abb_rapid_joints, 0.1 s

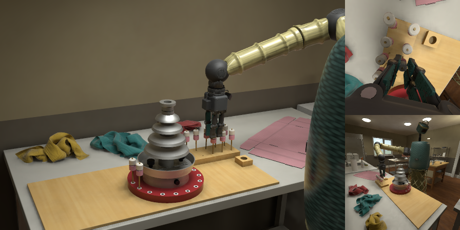R joints 116 62 49 116 94 70 -12, 644 -355 123, -1 0 -100, -87 49 0, 18. Torso joints 775. Base. Camera -53 1019 715, 51 -79 -33, -84 -55 3
MoveAbsJ [116.2,62.2,49.4,115.8,93.9,69.8,-12.2], vmax, fine, tool0;
g_MoveTo 18.5;
Set_torso [775.5];
Set_base [0.0,0.0,0.0];

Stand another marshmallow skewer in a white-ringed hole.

MoveAbsJ [118.0,62.5,49.8,116.2,95.3,71.6,-12.5], vmax, fine, tool0;
g_MoveTo 14.7;
